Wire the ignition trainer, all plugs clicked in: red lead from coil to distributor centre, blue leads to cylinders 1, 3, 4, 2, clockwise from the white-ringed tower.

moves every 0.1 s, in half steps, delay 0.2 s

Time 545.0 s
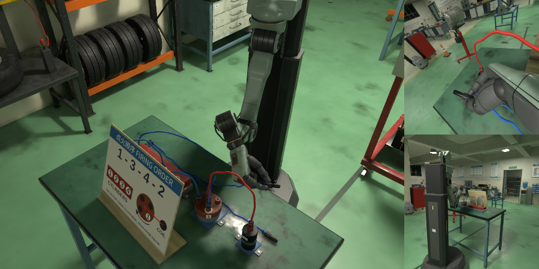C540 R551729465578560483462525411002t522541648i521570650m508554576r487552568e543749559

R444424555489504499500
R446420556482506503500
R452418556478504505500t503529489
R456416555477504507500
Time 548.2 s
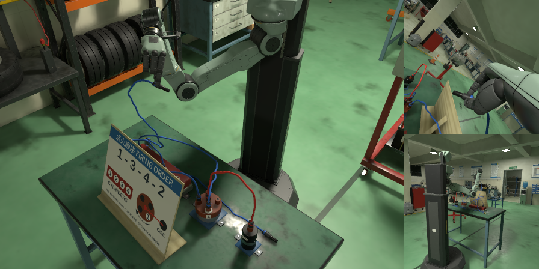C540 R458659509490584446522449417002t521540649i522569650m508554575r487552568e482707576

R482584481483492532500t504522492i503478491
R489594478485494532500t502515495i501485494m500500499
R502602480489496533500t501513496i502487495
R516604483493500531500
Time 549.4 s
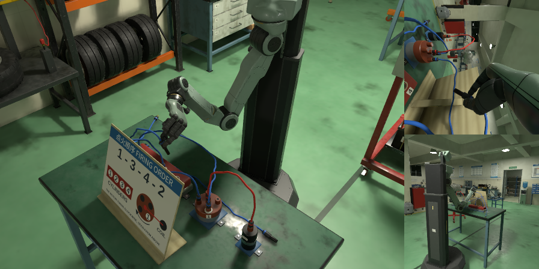C540 R465719498442551437556469423002t523540649i522570650m508554576r487552567e535757587

R533578492510510520500
R525568494509508516500
R516558497508508512500
R508548498507506510500t502526490i505474488
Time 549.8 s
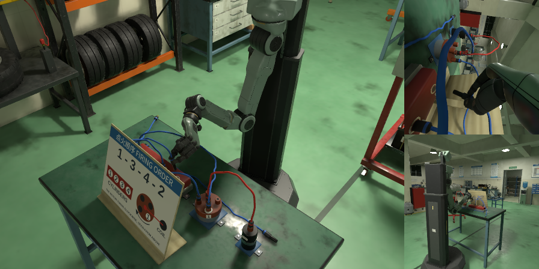C540 R472738496429544446553484417002t522541648i521570650m508554576r487552567e553762594

R504528499t502527490i505472488
Rt501521493i504479491m500500499
Rt500513496i502486495
hold
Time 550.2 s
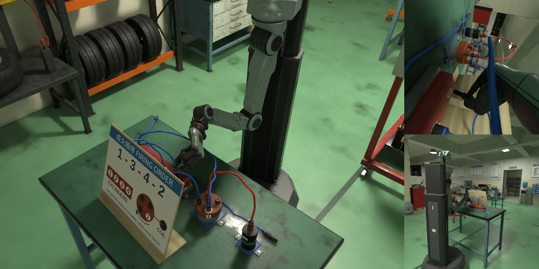C540 R474746496424542450551491415002t522541648i523570650m508554576r487552567e557763597

hold
Rm500500501
R500500500502502501500
R500502500506502505500
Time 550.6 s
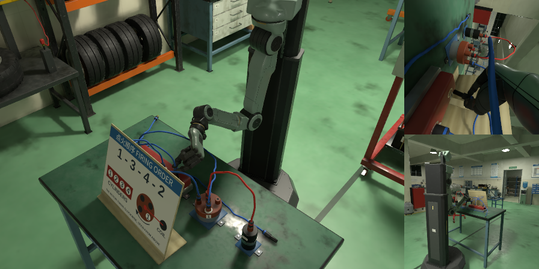C540 R474746496424542450551491415003t521540649i522570650m508554575r487552567e557763597

R501502498511500507500
R501504498514500510500
R502506499512500511500
R502506499
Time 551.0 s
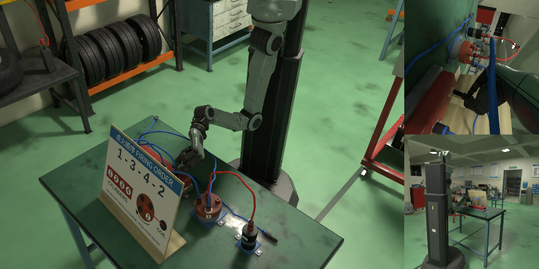C540 R474746496422542453551498414003t521540649i522570650m508554576r487552567e557763596

R502506499502500501500
R500508500
R500508500
R500506500
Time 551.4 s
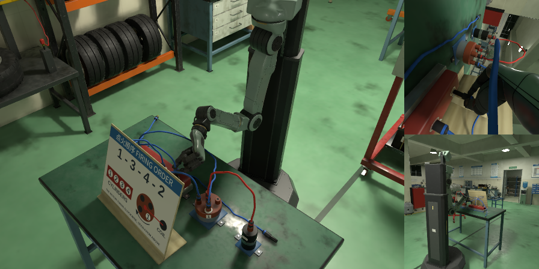C540 R474748496420540455551504414003t521540649i522570650m508554576r487552567e557763596

R500506500
R500508500
R500510500
R502510499
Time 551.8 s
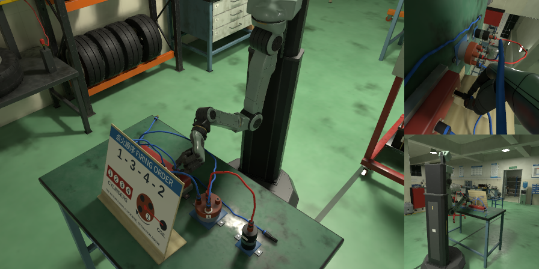C540 R474750496421540455551503414003t521540649i522570650m508554576r487552567e558763597

R502510499
R501512502i502486495
R501514502t501516495i502483494
R500516500t502519494i503480493
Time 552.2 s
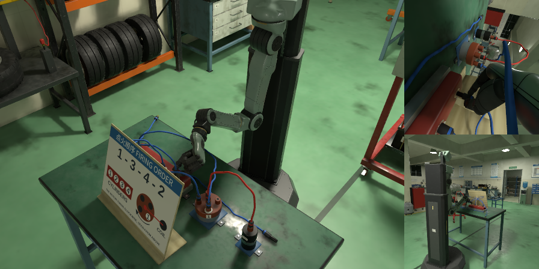C540 R474751496420540455551503414003t521540649i522570650m508554576r487552567e559763597

R499514498t503522492i504477491
Rt503525491i505475489
Rt503528489i505472487
Rt503529488i503470486
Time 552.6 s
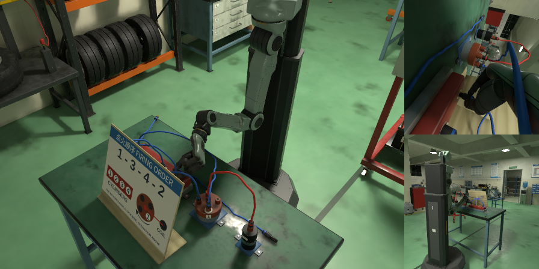C540 R474753496420540455551503414002t520541648i522570650m508554576r487552567e560763598

R498508501t504529488
Rt506529488i501473487
R498500501
Rt506522492i502479491
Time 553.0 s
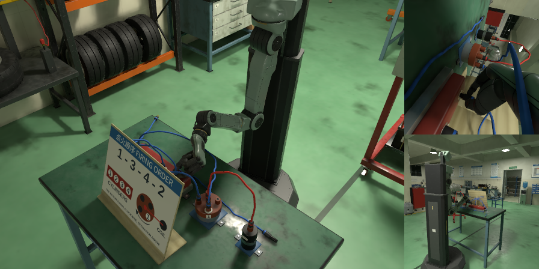C540 R474754496421540455551503414001t518541648i524568650m508554576r487552567e560763598

R498500499t502507498i500493498
Rt499500500i499500500
Rt499499500i499500500
Ri499501500
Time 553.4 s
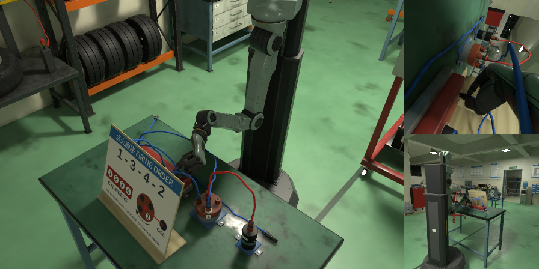C540 R474753496421541455551503414003t519540648i525569650m508554576r487552567e560763598

Rt500500499
Rt500498499i500503499
Rt500496499i500504499
R500500500t500496500i500504499
Rt500498501i499503501m500499503r500499503
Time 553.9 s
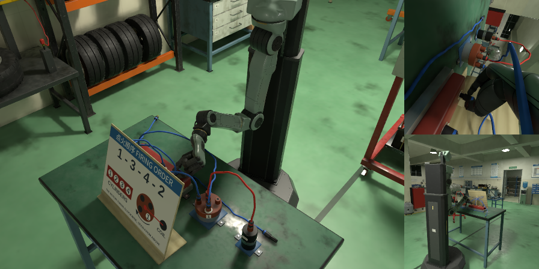C540 R474753496421541455551504414007t518537648i524572649m508554576r487552567e560763598

R500500500501500498500t501500501i498502501m500498508r500498506
R498496499506500486500m500498509r500499506
R493492498513500473500t501501500m500499508r500499507
R491490497517500468500i499501500m500501506r500499506
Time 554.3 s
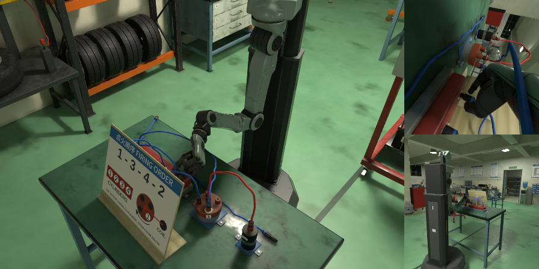C540 R474754496421543455551503414010t518534649i522576650m508552581r487550571e558763596

R490492495517500468500m500500503r500498505
R490492495517502468500m499501502r500499503
R493492496517502466500t501501500i500498500
R493494496517500466500r500500501
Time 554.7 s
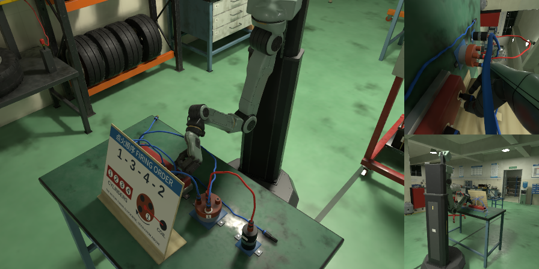C540 R473753496434565462551502414010t519535648i521577650m508552588r487549578e545759586

R493494496516500470500t501508498i501493498m500500499r500500499
R496496499511500482500t500502500i500499500m500500501r500500501
R500498500504500493500t500503499i500496499m501500500r499500500
Rt501508498i501492498m500500497r500500497
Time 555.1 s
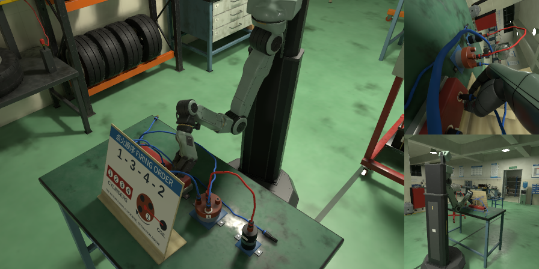C540 R472752495451582471551500414005t520538648i522573649m508553589r487549579e534754578

Rt501515496i502485495
Rt502524492i504477491m500500496r500500496
Rt503527490i505475489m500500496r500500497
R500502500t503527490i505474489m500500496r500500497
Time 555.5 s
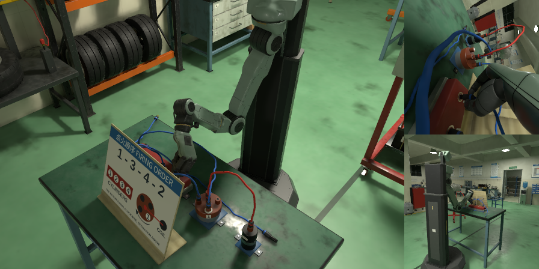C540 R472752495452583472551500414003t520539648i521571649m508553586r487549576e534754578

R498506501m500500496r500501497
R499514502t503527490m500500496r500501497
R496516501t505528489m500500496r500501497
R494522502
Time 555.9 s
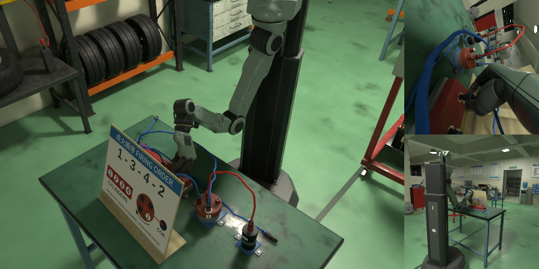C540 R472753495452583471551500414002t517540648i522570649m508553581r486549572e534754579

R494528502i505474489m500501497r500501497
R492534502
R492536502
R492530502
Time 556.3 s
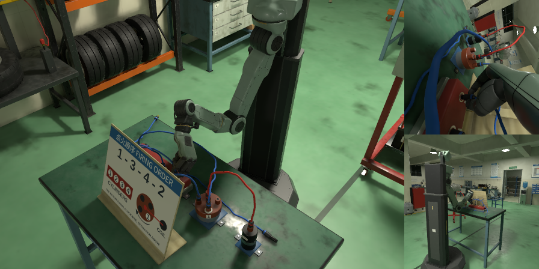C540 R472754496452583471551499414002t517541647i521571649m508554577r486550569e535755580

R492528502
R492530502
R490532503
hold
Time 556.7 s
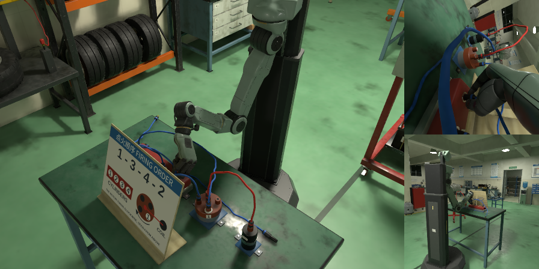C540 R472756496452582470551499414002t516541647i521571649m508554576r486551568e536755580

hold
R494524500
R496516501
R496508501
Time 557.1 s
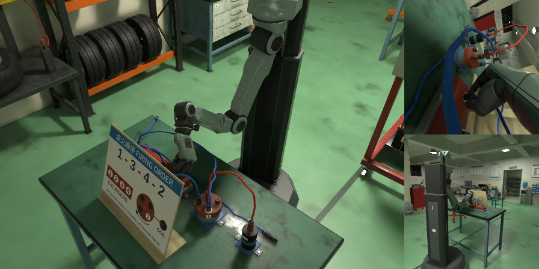C540 R472756496452582470551499414002t516542647i521572649m508554576r486551568e536755580

R498500501
R498494501
R498490501
R498490501
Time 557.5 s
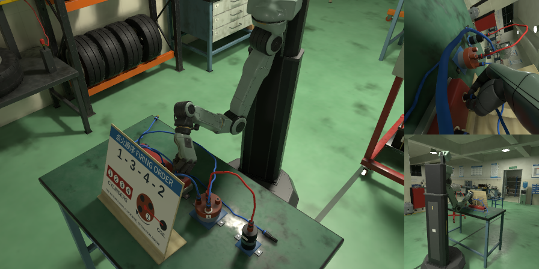C540 R472756496453583471551500414002t517541647i522572649m508554576r486551568e535755580

hold
hold
hold
Rt503527490r500501499
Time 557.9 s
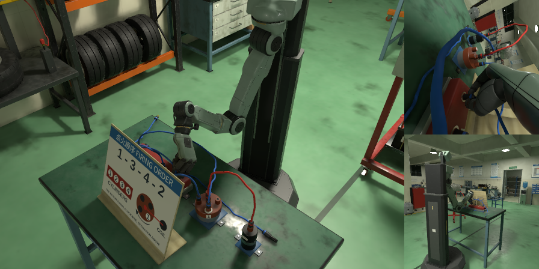C540 R472755496453583472551500414002t519541647i522571649m508554576r486551568e535755579

hold
R501500502
R501512502
R501520502
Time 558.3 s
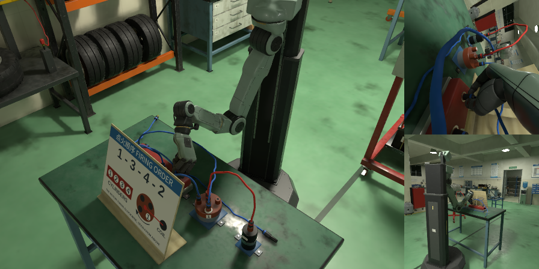C540 R472755496452583472551500414002t518541648i522572649m508554576r486552567e535755580

R501524502
Rt502513496i502485495
R498514501t501500500i501500500
R498508501t501499500i500501500
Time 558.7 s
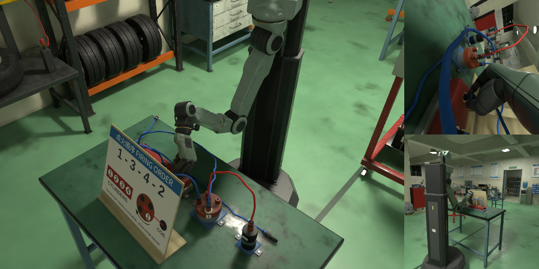C540 R472756496451582470551499414002t516542647i521572649m508554576r486552567e536755580

R498504499
R501494502t501500500
R508480506t501499500i500499500
R516464510t501496500i500503500
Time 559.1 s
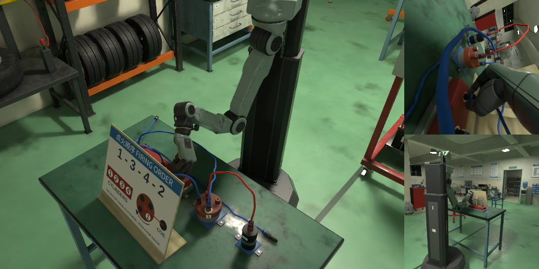C540 R472756496452583471551500414005t517540648i521574650m508554576r486552567e535755580

R523450514t501492501i499507500m500498504r500498505
R529444520t501493501m500497506r500498506
R536446522t501496501i499503500m500500507r500500508
R531460518t501498500m500500504r500499507
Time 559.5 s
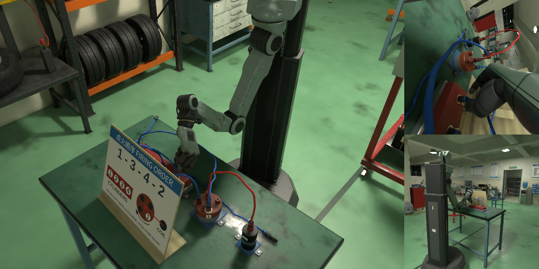C540 R477745499452583471551500414014t518533648i521580650m508552580r486550571e534754579

R516482510m500500503r500499506
Rm500500503
hold
Rm500500503
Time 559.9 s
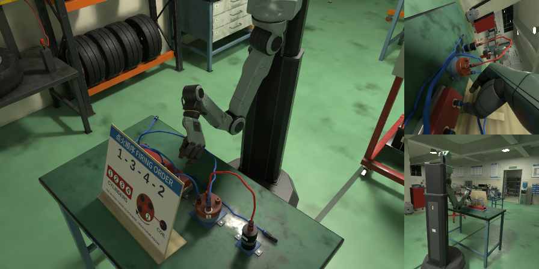C540 R481740502452583471551500414016t519531648i520581650m508552585r486549579e534754578

R499486504500502500500t500497500i499503500m500500503
R500460513500506500500
R491442524498514501500m500501502
R476442532497524503500t501499500i500501500
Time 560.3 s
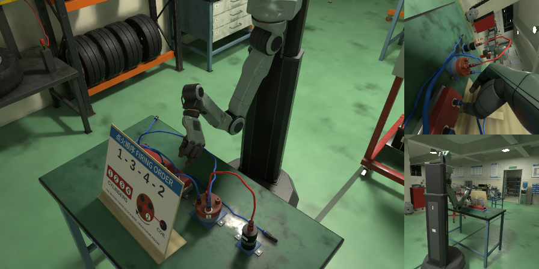C540 R481736503451583472549500413019t519529648i520583650m508552588r486549579e532753577

R468450533495532504500
R469462528493534504500
R472472523494536506500
R474476518492536507500
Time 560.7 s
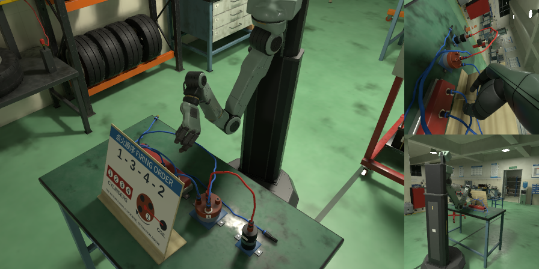C540 R474725510444581480529497404021t520528648i520584650m508552589r486549579e528751575

R476478518492536507500
R478480517492536507500
R478482517490536507500
R477484515489536505500
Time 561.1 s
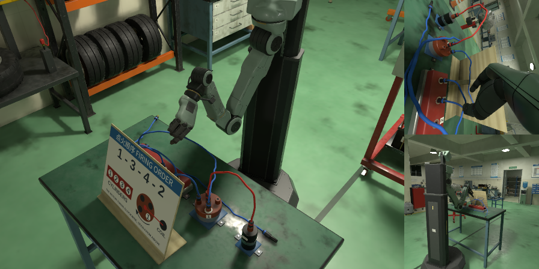C540 R468720515437577492502491400021t520528648i520584650m508552589r486549579e530751575

R478486517489536505500
R478486517489536505500
R479486519489534503500
R477488522489534503500
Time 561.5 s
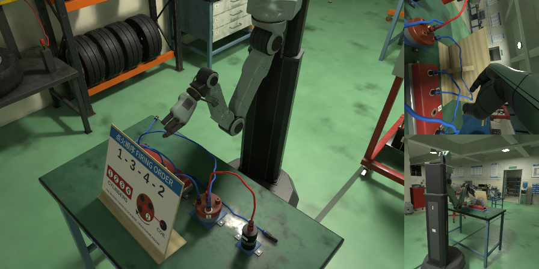C540 R463716519434575503475482405021t520528648i520584650m508552589r486549579e533752574

R476490524489536503500
R475492527488536502500
R474492531488534502500
R474496537490534501500
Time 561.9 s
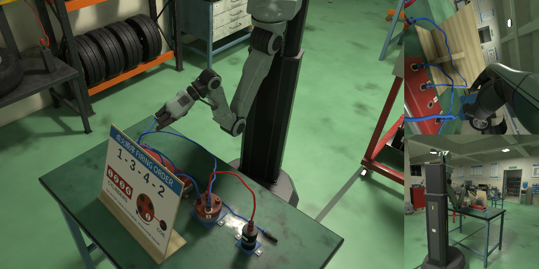C540 R458714525436575513451473417021t520528648i520584650m508552589r486549579e534752573

R470502547491536499500
R466508559493538498500
R464516567497538497500
R468524573500536494500
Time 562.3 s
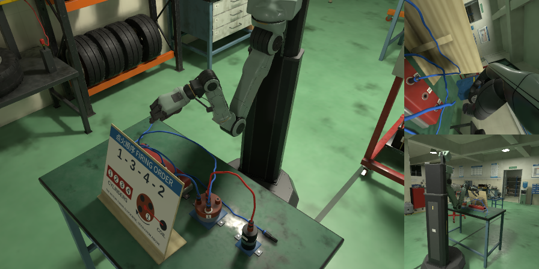C540 R451714536442577525430468436021t520528648i520584650m508552589r486549579e534752573

R469532576501536491500
R471538578503536491500
R476542578505536488500
R480548579506536486500
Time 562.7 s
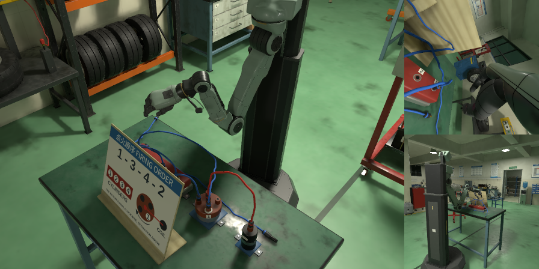C540 R445721554455581539414473458021t520528648i520584650m508552589r486549579e532753577

R481552581506534486500
R479554582506534486500
R479556584505534484500
R480558586505532484500
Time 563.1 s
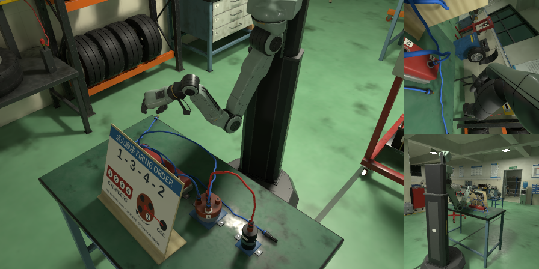C540 R441732572476583551403484482021t520528648i520584650m508552589r486549579e529753581

R479558588505532484500
R481558587504532486500
R482558585501528489500
R485558580501526491500
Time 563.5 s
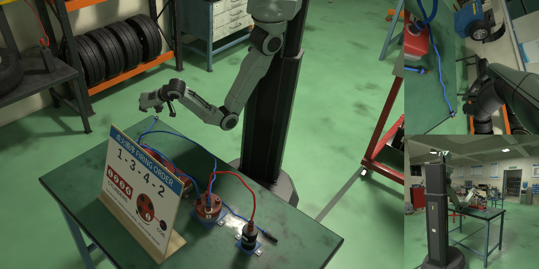C540 R437745592500582557400496507021t520528648i520584650m508552589r486549579e526753587

R487556569501524496500
R490552557499520498500
R494546544500516500500
R498542528502512501500
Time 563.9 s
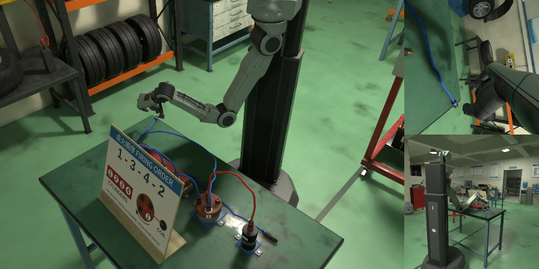C540 R435757607515582555403501525021t520528648i520584650m508552589r486549579e525754593

R502532514502508501500
R502516506
hold
hold
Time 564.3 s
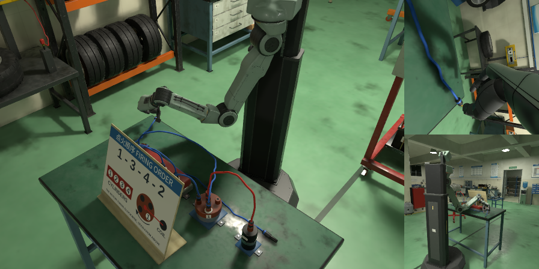C540 R435764611518582555405500532021t520528648i520584650m508552589r486549579e527755594

hold
R505520511498500501500t500499500i500501500
R509538522t500501500i500498500
R509540522
R507532515t501508499i501492499m500500498r500500499
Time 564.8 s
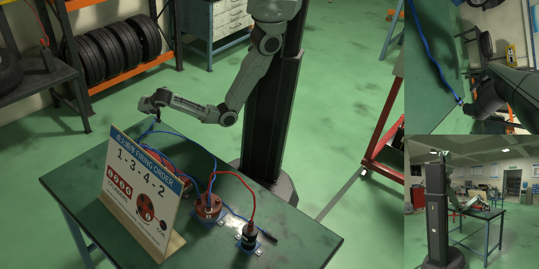C540 R435767613518582554405500532021t520528648i520585650m508552589r486549579e530756596

R502522508500500500500t500502500i500498500m500500501r500499501
R501518504t500501500i500497500m500500501
R501514502t500508498i501491498m500500499r500500498
R500508500t499500500i500499500m499500500r500501500
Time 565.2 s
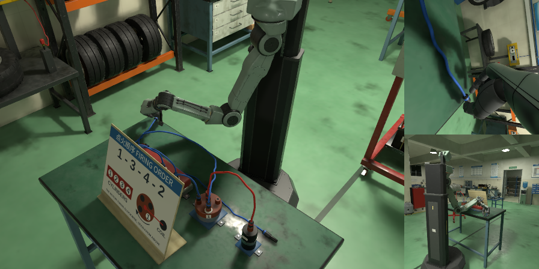C540 R436773616518582554405500532014t520533648i520580650m508552589r487548579e533757597

R500504500t500503499i501496499m500500499r500500499
Rt499496501i499506501m500500501r500500502
Ri499506501m500500501
Rt500497501i499507501r500500501
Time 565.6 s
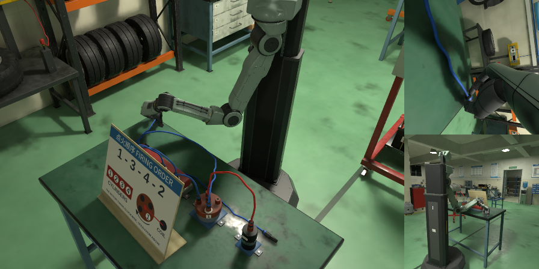C540 R436775616518582554405500532009t520535647i521575649m508552588r487549579e533757598

Rt500500501i500503501
Rt500504501i500498501
Rt500505500
Rt500506500i500495500
